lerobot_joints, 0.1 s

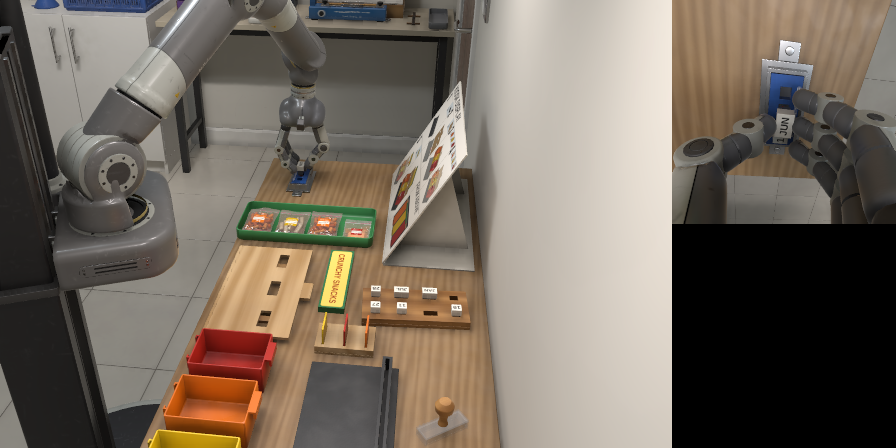R joints -25 45 25 89 -35 60 -122, 502 414 841, -4 2 -100, -94 32 5, 15, tips 0 -20 176, 30 17 178, 0 18 179, -30 17 178. Torso joints 702. Camera 151 -1138 1603, 24 83 -51, 96 -27 0
{"j1.pos": -24.6, "j2.pos": 44.8, "j3.pos": 24.9, "j4.pos": 89.2, "j5.pos": -35.0, "j6.pos": 59.9, "j7.pos": -121.8, "grip.pos": 10, "thumb_x.pos": 0.0, "thumb_y.pos": -19.9, "thumb_z.pos": 175.6, "index_x.pos": 30.3, "index_y.pos": 16.8, "index_z.pos": 177.8, "middle_x.pos": 0.0, "middle_y.pos": 18.2, "middle_z.pos": 178.7, "ring_x.pos": -30.3, "ring_y.pos": 16.8, "ring_z.pos": 177.8, "t1.pos": 702.3}

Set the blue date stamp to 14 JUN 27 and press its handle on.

{"j1.pos": -24.7, "j2.pos": 45.1, "j3.pos": 24.8, "j4.pos": 89.3, "j5.pos": -35.1, "j6.pos": 59.5, "j7.pos": -121.6, "grip.pos": 0, "thumb_x.pos": 0.0, "thumb_y.pos": -18.2, "thumb_z.pos": 175.0, "index_x.pos": 30.3, "index_y.pos": 17.5, "index_z.pos": 177.9, "middle_x.pos": 0.0, "middle_y.pos": 14.4, "middle_z.pos": 177.7, "ring_x.pos": -30.3, "ring_y.pos": 17.5, "ring_z.pos": 177.8, "t1.pos": 702.3}
